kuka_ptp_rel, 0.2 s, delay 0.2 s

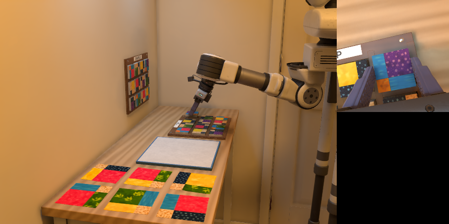R joints -23 107 95 116 104 80 -96, 701 -250 845, 46 0 -89, -1 -100 0, 55. Torso joints 526. Base. Camera 414 1336 1283, 24 -93 -26, -97 -24 -1

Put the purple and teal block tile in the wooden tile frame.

PTP_REL {A1 0.15, A2 -0.47, A3 0.72, A4 0.13, A5 0.78, A6 -0.31, A7 -0.41}
GRIP(44.8)
